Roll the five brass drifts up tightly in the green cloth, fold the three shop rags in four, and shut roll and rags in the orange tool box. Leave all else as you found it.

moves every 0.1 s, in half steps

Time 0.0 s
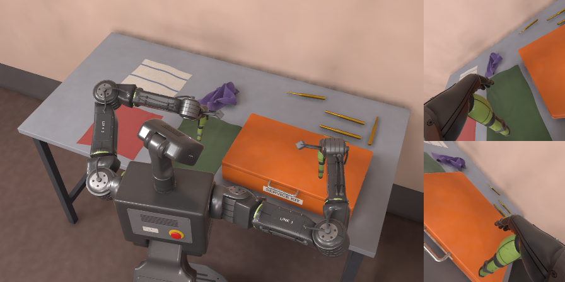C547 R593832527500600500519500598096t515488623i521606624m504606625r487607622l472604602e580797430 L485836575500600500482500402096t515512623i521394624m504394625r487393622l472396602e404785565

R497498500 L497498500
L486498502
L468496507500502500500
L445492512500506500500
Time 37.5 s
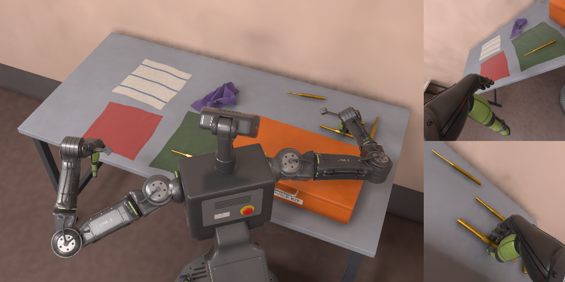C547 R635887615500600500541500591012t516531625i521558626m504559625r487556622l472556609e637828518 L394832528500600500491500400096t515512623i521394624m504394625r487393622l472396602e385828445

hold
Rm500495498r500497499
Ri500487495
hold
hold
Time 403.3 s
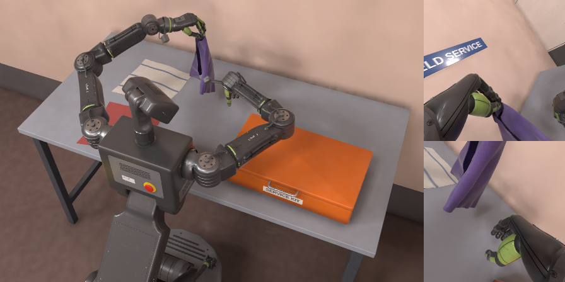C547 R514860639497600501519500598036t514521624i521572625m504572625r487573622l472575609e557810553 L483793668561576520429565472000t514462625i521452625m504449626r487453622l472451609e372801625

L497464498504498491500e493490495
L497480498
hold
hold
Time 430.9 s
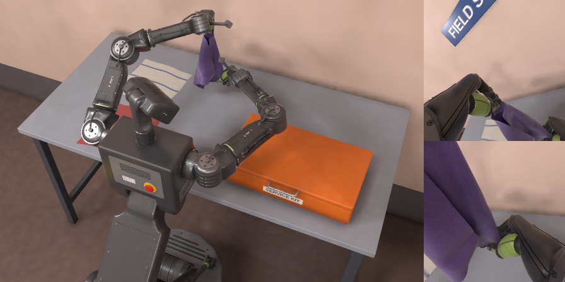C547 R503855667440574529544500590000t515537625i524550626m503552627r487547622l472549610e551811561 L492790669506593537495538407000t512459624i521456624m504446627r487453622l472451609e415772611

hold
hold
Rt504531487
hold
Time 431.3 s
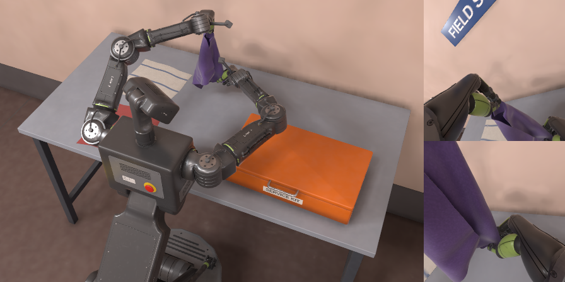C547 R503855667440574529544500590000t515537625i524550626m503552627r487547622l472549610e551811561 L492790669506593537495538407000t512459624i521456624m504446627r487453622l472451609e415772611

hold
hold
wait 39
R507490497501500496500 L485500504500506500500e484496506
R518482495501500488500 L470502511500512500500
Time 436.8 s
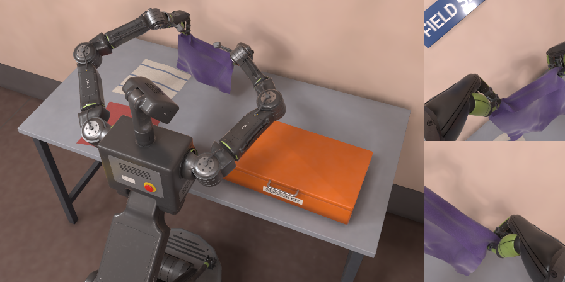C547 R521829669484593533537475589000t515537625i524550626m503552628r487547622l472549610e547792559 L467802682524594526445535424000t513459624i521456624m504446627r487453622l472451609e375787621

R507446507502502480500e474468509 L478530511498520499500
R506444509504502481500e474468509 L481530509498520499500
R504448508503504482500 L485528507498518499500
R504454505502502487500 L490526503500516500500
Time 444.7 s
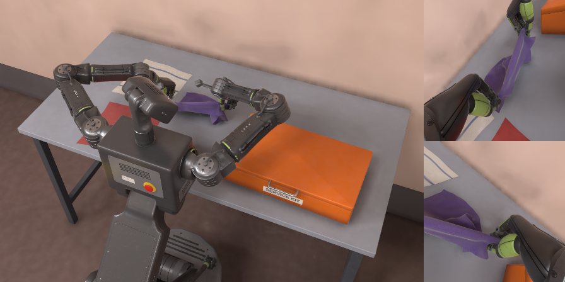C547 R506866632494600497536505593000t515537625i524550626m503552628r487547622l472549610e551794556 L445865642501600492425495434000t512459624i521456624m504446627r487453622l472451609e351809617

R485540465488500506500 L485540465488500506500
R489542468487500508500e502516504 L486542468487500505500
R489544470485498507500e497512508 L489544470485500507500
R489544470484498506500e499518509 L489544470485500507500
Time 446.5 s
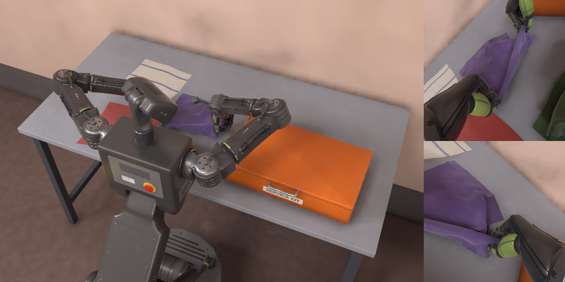C547 R501882618487598484535519592000t515537625i524550626m503552628r487547622l472549610e552801557 L439882628496598478426482435000t512459624i521456624m504446627r487453622l472451609e348815616

R505460511508500496500 L505476511510500497500
R508452513511500495500 L507470515511500495500
R508450516511500495500 L507468517511500495500
R509450519511500495500e499474492 L509468519511500495500
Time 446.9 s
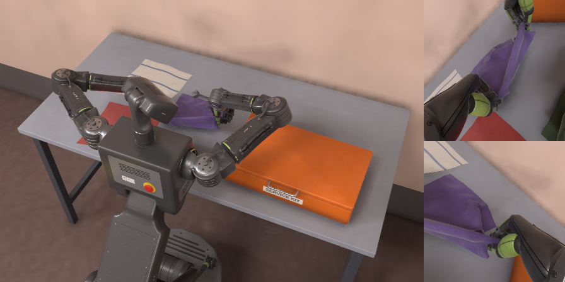C547 R502873622491599491536511593000t515537625i524550626m503552628r487547622l472549610e552797555 L440877632499599486426490434000t512459624i521456624m504446627r487453622l472451609e347814615

R511454520511500495500e497474493 L511470520511500495500
R511454520511500495500e497478493 L512470521511500495500
R511454522511500495500e497482493 L511470522511500495500
R513454524511500495500e497484493 L511470522511500495500
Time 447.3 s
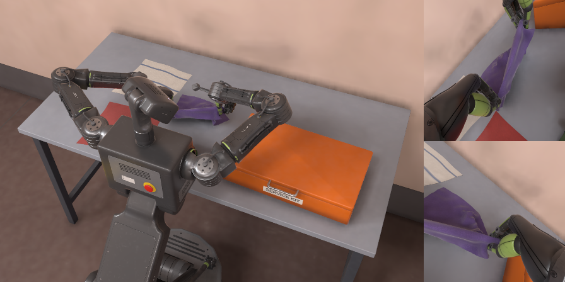C547 R505863627494600499536503593000t515537625i524550626m503552628r487547622l472549610e552792554 L443870637503600494425498433000t512459624i521456624m504446627r487453622l472451609e348812616

R512456525510500497500e498486496 L513470524510500497500
R512456525510500497500e497486498 L514470525510500497500
R513458526510500497500e494484498 L516470526511500495500
R515460528511500495500e494488498 L516472526511500495500
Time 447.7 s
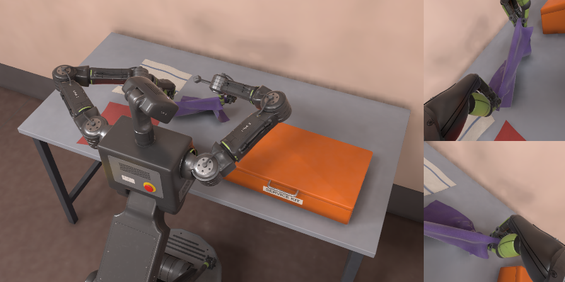C547 R507855633497600505536496593000t515537625i524550626m503552628r487547622l472549610e551789553 L446865643505600500425504433000t512459624i521456624m504446627r487453622l472451609e349810616

R512464525510500497500m502487494 L514474525508500496500
R509470521507500497500 L512478521507500497500
R508476516506500499500 L510482514
R506484509504500498500m502494497 L507488507504500498500
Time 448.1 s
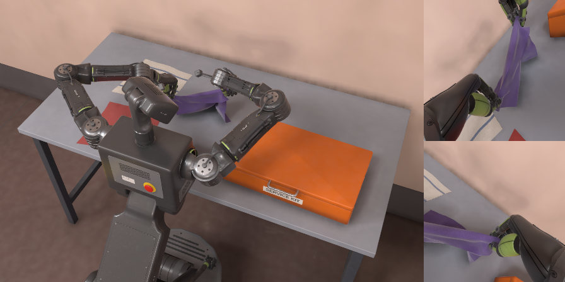C547 R509849639499599511536490593000t513542624i525550626m503544625r487547622l472549610e550788553 L448861648507600505426508434000t512459624i521456624m504446627r487453622l472451609e351809617

Rt505525488
L500496500
R500498497502500501500
hold
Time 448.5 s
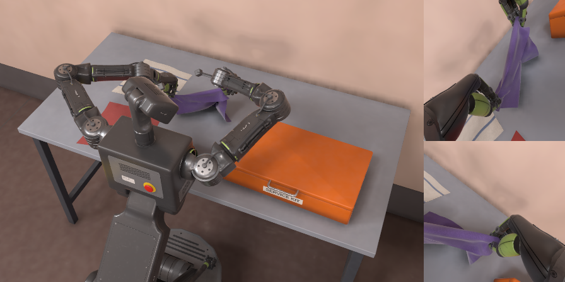C547 R510848639499599512536489593000t514542624i525550626m503545625r487547622l472549610e550787553 L449860649508600506426510434000t512459624i521456624m504445627r487453622l472451609e351809617

hold
hold
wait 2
R497484493 L501484496
R496470488 L501466496499500502500
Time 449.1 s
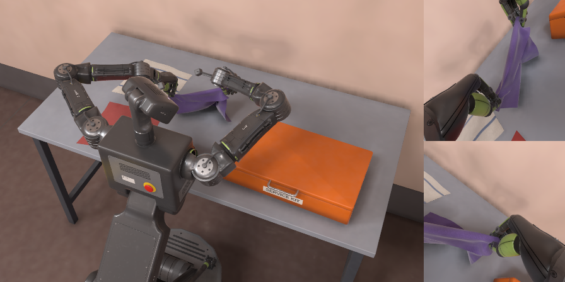C547 R509847639499599512536490593000t514542624i525550626m503545625r487547622l472549610e550787552 L449859649508600506426510434000t512459624i521456624m504445627r487453622l472451609e351809617

R493454478497500500500 L500446493
R489446470 L500436490499500502500e502470497
R487442466497500500500 L498434489497500500500e503468495
R486448464 L498436489497500500500
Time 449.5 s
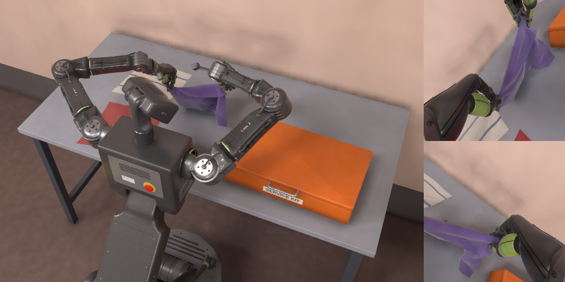C547 R507835632499600510536491593000t514542624i525550626m503545625r487547622l472549610e550782549 L448845647507600504426508433000t512459624i521456624m504445627r487453622l472451609e351803616

R485458462497500500500 L499442487496500502500
R486466461496500502500e498476479 L498444486
R486472458496500502500 L498450486498500503500
R483476454496500502500 L496454485496500502500
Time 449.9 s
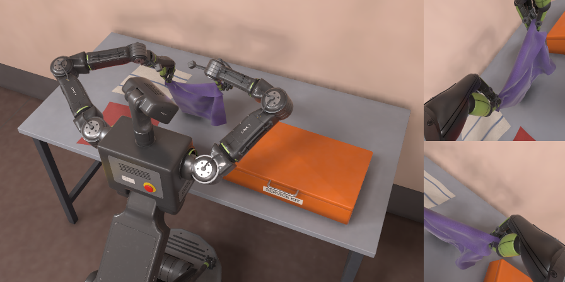C547 R504829625498600508536493593000t514542624i525550626m503545625r487547622l472549610e550777544 L448835645506600502426506433000t512459624i521456624m504446627r487453622l472451609e352799616

R482478449496500502500 L497456483496500502500
R482482446494500501500 L497458480496500502500
R483484441494500501500 L495460479496500502500
R481486440496500502500 L492464480496500502500
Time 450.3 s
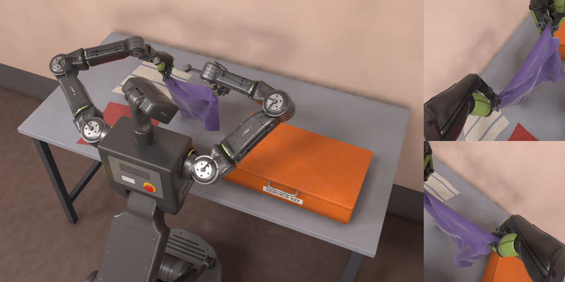C547 R499825612496600505536497593000t514542624i525550626m503545625r487547622l472549610e551774539 L446826640504600499426502433000t512459624i521456624m504446627r487453622l472451609e352795615

R483490444496500502500e503484475 L494468481496500502500
R486494451 L495476482
R489496460497500500500 L496484485497500500500
R492498470497500500500 L496490488
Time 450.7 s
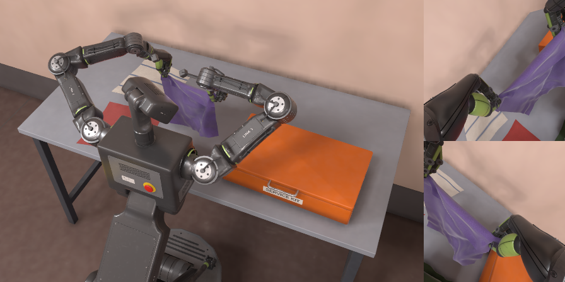C547 R496824603496600503536499593000t514542624i525550626m503545625r487547622l472549610e552772534 L445822637504600496426500433000t512459624i521456624m504446627r487453622l472451609e352793614

R496498485 L499492494
R499498494
L500498497
hold
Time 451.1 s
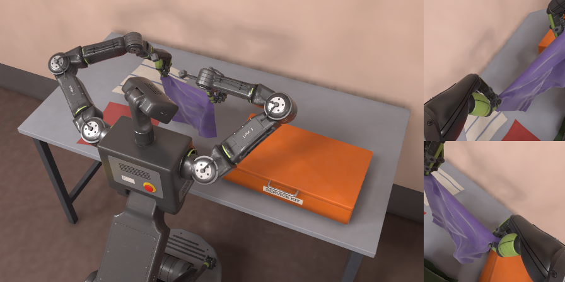C547 R496824602496600502536500593000t514542624i525550626m503545625r487547622l472549610e552771533 L445821637504600496426500433000t512459624i521456624m504446627r487453622l472451609e352793614

hold
hold
hold
R504506505 L504504508503500500500
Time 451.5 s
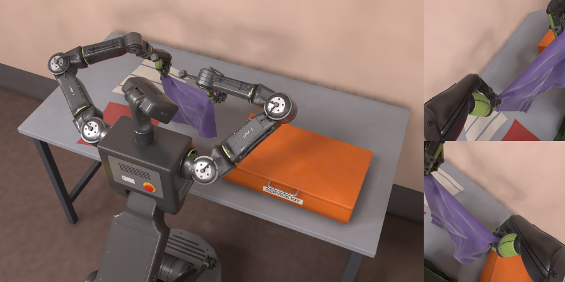C547 R496824602496600502536500593000t514542624i525550626m503545625r487547622l472549610e552771533 L445821637504600496426500433000t512459624i521456624m504446627r487453622l472451609e352793614

R508516513503500500500 L511512520
R513526524506500499500 L516522533504500498500e510504507
R517534532507500497500 L520528541508500496500
R517536534508500496500 L519532543510500497500
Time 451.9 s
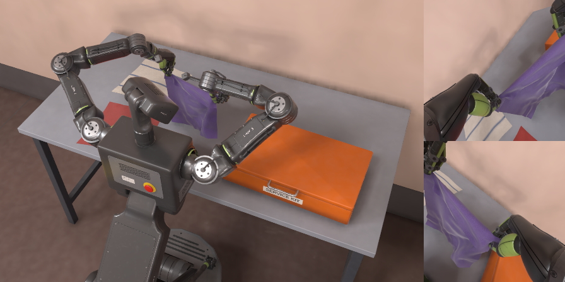C547 R499831608497600506536496593000t514542624i525550626m503545625r487547622l472549610e553775536 L449827645505600500426504433000t512459624i521456624m504445627r487453622l472451609e354794616

R516536533510500497500 L517534541510500497500
R516536533510500497500 L517536539508500496500
R516536533510500497500e501518520 L518540537508500496500
R515538535508500496500e501518520 L516542536508500496500
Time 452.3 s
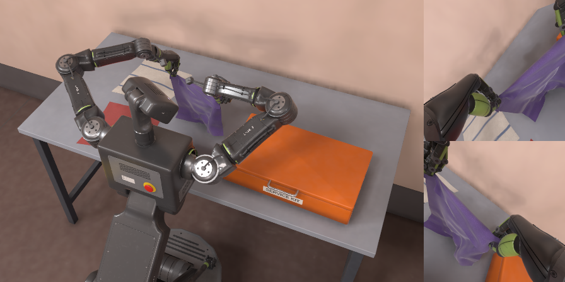C547 R502839616500599512536489593000t514542624i525550626m503545625r487547622l472549610e554779541 L453835654508600506426510434000t512459624i521456624m504445627r487453622l472451609e356798618

R516538536508500496500e501522523 L516542536510500497500
R516538536508500499500e502526521 L515544535510500497500
R516538536508500499500 L516544533508500496500
R517538534510500497500 L516546533508500496500
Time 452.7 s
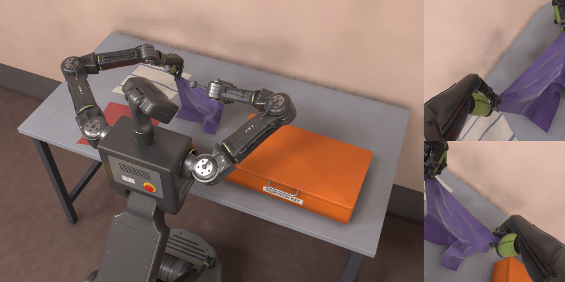C547 R506848625502599517536483592000t514542624i525550626m503545625r487547622l472549610e554784545 L456845662510599511426515435000t512459624i521456624m504445627r487453622l472451609e359803621

R515536535510500497500 L516544533508500496500
R516538536507500497500 L516544533508500496500
R516540536507500497500 L516544536507500497500e518518510
R516540536507500497500 L516544536507500497500e522514511
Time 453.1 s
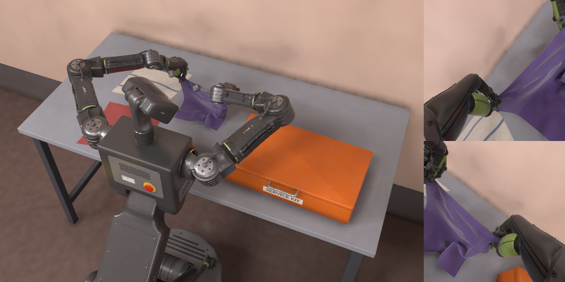C547 R510857633504597522535478591000t514542624i525550626m503545625r487547622l472549610e554791550 L460856671512598516426520436000t512459624i521456624m504445627r487453622l472451609e363808623

R516540533507500497500 L516542536507498497500e522522511
R515540535508500499500 L515544535507498497500e522530511
R516540536508500499500 L516544533507500497500e525526510
R516540536507500497500 L516542536508500496500
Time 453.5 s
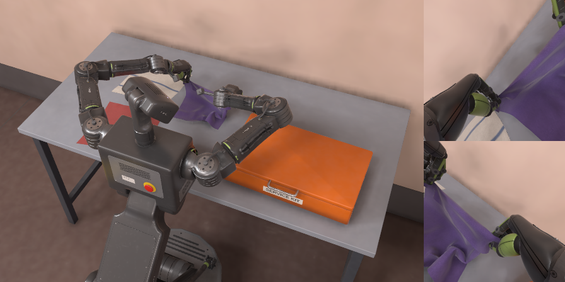C547 R513865641505596526535474590000t514542624i525550626m503545625r487547622l472549610e553798555 L463864678514597520427524436000t512459624i521456624m504445627r487453622l472451609e368813625

R515542535507500497500e492534521 L516542536508500496500
R516540536507500497500e489530522 L516540536507500497500
R517538539507500497500e491534520 L516540536506500499500
R518538540e487534522 L517540539506500499500
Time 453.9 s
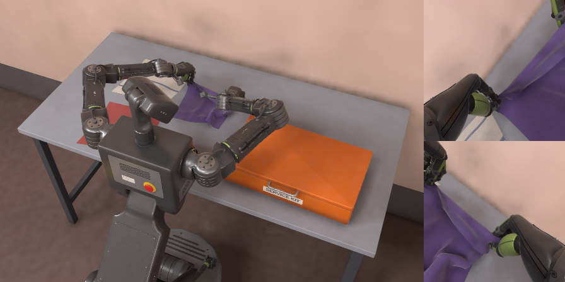C547 R517875650508595530534469589000t514542624i525550626m503545625r487547622l472549610e551805560 L467875688515596525427528438000t512459624i521456624m504445627r487453622l472451609e374818627

R517538539506500499500e484532523 L518538540504500498500
R515532535e486534520 L516532536504500498500
R514524529504500498500e490530515 L514524529504500498500
R509518521e488518514 L509516521504498498500
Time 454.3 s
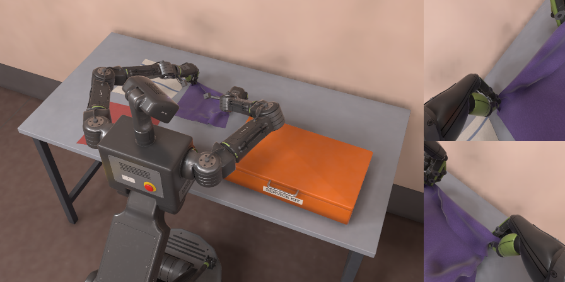C547 R521882658509594532534467588000t514542624i525550626m503545625r487547622l472549610e548811564 L471882696517595527427530438000t512458624i521456624m504445627r487453622l472451609e382823628

R507512515503500500500 L507512515
R503504507 L503506507
hold
hold
hold
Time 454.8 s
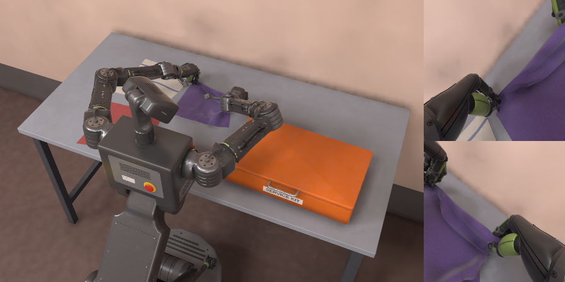C547 R521884660509594533534466588000t514542624i525550626m503545625r487547622l472549610e547813565 L471883697517595528428531438000t512458624i521456624m504445628r487453622l472451609e385824629

hold
Rt504520491i495487494m501498497r500503500l499503500 Lt505480491i499506497m500509495r500497500l499498501
R501498498t502503497i496500498m500511500r500508500l498513501 Lt504497497i501492501m500497497r500492500l498492501
Rt502484500i497515500m500520501r500518501l499520501 Lt503515501i501477503m500484500r499482501l499480501
Rt502478501i498521501m499522501r500519500l500519500 Lt503521501i500476502m501487499r500479501l500479500
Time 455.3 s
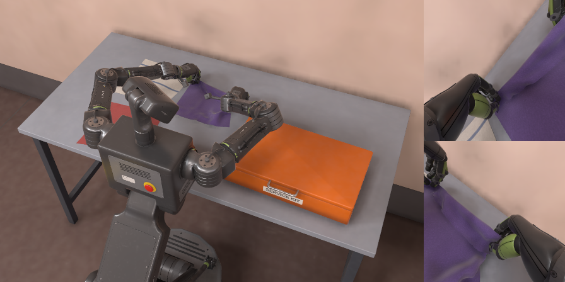C547 R521884660509594533534466588007t514536623i522559626m503559625r487559622l471564611e547813565 L471883697517595527428531438009t514464623i522443626m504436627r487441622l471438611e385824629

R500498497t503476501i498521499m501517500r501513500l501511499 Lt502521502i499479500m500485499r501486500l501485499
Rt500488501i499510499m501510500r500510499l502507499 Lt500510500i499488499m500494498r501490499l501493499
Rt500497500i500502499m501504500r500506500l501505499 Lt500503500m500497499r500495499l501496499
hold
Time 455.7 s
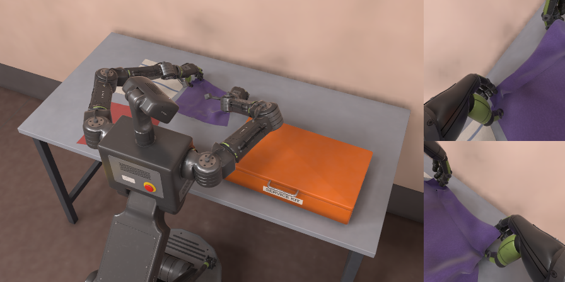C547 R521884660509594533534466588038t515520624i521573625m504572625r487572621l472574609e547813565 L471883697517595527428531438037t515479624i521426625m504427625r488428621l472426609e385824629

Rt500502500 Lm500501500
Li500501500
R500498500 Li500502500
R503496502 L502496501
R504496505 L503496502
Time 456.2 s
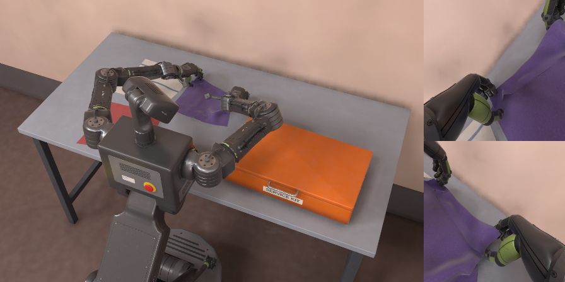C547 R522884660509594533534466588036t515521624i521573625m504572625r487573622l472575609e547813565 L471883698517595527428531438036t515479624i521428625m504428625r487427621l472425609e385824629

R504496508 L504496505
R504498512 L503496507
R507496515 L504496508
R507496515 L506496509
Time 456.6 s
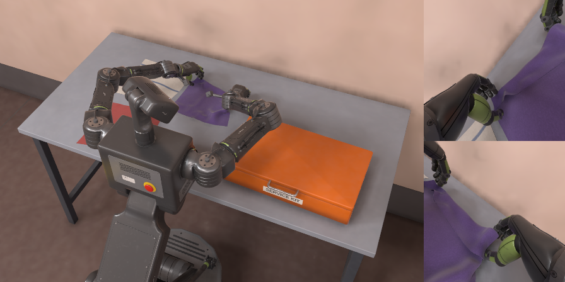C547 R523884663509594533534466588036t515521624i521573625m504572625r487573622l472575609e546813566 L472883700517595527428531438036t515479624i521428625m504428625r487427621l472425609e387824629

R508496516 L506496509
R507496517 L505496511
R507496517 L506496512
R509496519 L506496512
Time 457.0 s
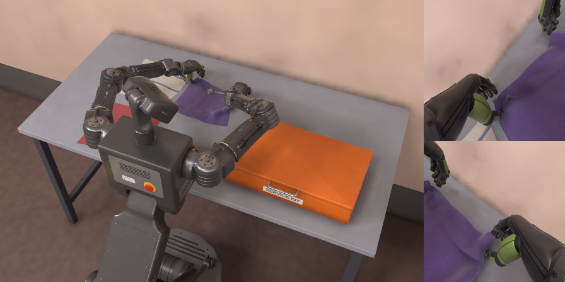C547 R525883668509594533534466588036t515521624i521573625m504572625r487573622l472575609e544814567 L474883703517595527428531438036t515479624i521428625m504428625r487427621l472425609e391824629

R509496519 L506496512
R509496519 L508496510
R509498519e484502513 L505496511
R507496517e485502511 L506496509
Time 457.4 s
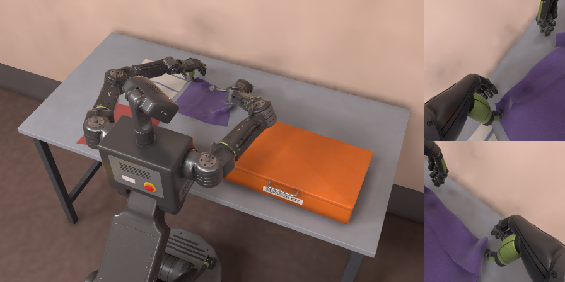C547 R527883672509594533534466588036t515521624i521573625m504572625r487573622l472575609e541815570 L475882706517595527428531438036t515479624i521428625m504428625r487427621l472425609e394825629

R506494516e486502510 L504496508
R508496513e488506511 L504496508
R506498512e487502508 L504496505
R503498507e491504506 L503496502
